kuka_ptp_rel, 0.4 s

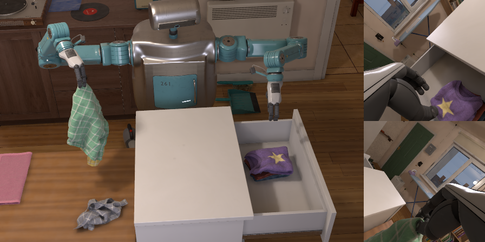R joints 120 81 -59 109 102 -78 10, 457 -351 503, 34 16 -93, 84 39 37, 0, tips 15 32 123, 21 45 124, 4 44 124. L joints 83 90 -50 128 80 -78 39, 439 379 304, 0 0 -100, -100 0 0, 37, tips 15 -21 124, 21 -73 125, 4 -73 125. Torso joints 241. Base. Camera 1986 -29 1600, -76 2 -65, 5 100 -2

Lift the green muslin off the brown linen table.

R: PTP_REL {A1 -0.01, A2 0.05, A3 0.01, A4 0.00, A5 0.04, A6 0.01, A7 -0.04}
L: PTP_REL {A1 0.02, A2 -0.02, A3 0.02, A4 0.04, A5 -0.01, A6 -0.05, A7 0.05}
L: GRIP(37.0)
